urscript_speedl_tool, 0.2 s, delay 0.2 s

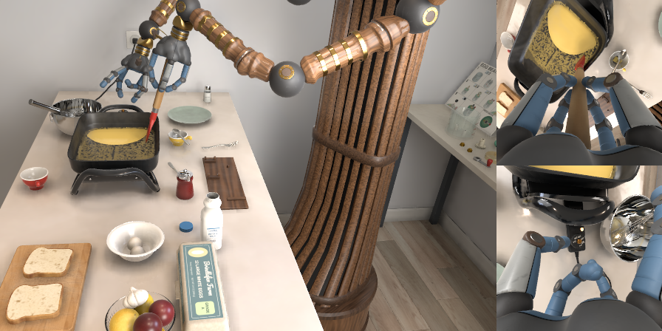R -448 706 1769, -27 88 -38, -81 0 58, 55, tips 0 -37 179, 141 0 160, 0 38 178, 26 0 113. L -260 559 1523, -30 95 -4, -9 2 100, 20, tips 0 21 178, 21 1 179, 1 -19 178, -19 0 178. Base. Camera 844, 4 49 87, 100 -8 0

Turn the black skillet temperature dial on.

speedl(in_tool([0.000, 0.000, 0.000, 0.00, 0.00, 0.00]), a=5) # right
rq_move(183) # right
set_thumb([0.000, 0.000, 0.000]) # right
set_index([0.000, 0.000, 0.000]) # right
set_middle([0.000, 0.000, 0.000]) # right
set_ring([0.000, 0.000, 0.000]) # right
speedl(in_tool([0.000, 0.000, 0.000, 0.00, 0.00, 0.00]), a=5) # left
rq_move(248) # left
set_thumb([0.000, 0.000, 0.000]) # left
set_index([0.000, 0.000, 0.000]) # left
set_middle([0.000, 0.000, 0.000]) # left
set_ring([-0.009, 0.000, 0.009]) # left
set_base([0.000, 0.000, 0.00])
